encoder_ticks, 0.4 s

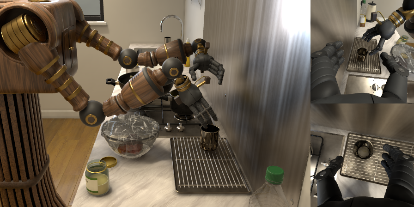R joints 29 -5 97 3 -93 77, 691 -170 162, 53 15 -83, 26 -97 0, 98, tips 0 -58 145, 23 58 147, 0 58 147, -23 57 147. L joints 54 -4 52 -115 91 -163, 725 -24 268, 4 -93 -37, -100 -5 0, 93, tips 0 56 145, 23 -55 147, 0 -54 147, -23 -55 147. Torso joints 870. Camera 494 -1296 647, 1 93 -36, 100 -1 1
2379,1986,3153,2081,985,2927,98,0,-58,145,23,58,147,0,58,147,-23,57,147,2662,1999,2641,738,3084,194,93,0,56,145,23,-55,147,0,-54,147,-23,-55,147,870

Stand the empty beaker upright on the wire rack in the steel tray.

2418,1991,3238,2087,859,2940,119,0,-70,145,23,68,147,0,68,147,-23,68,147,2665,1998,2633,737,3083,190,94,0,57,145,23,-55,147,0,-55,147,-23,-55,147,870
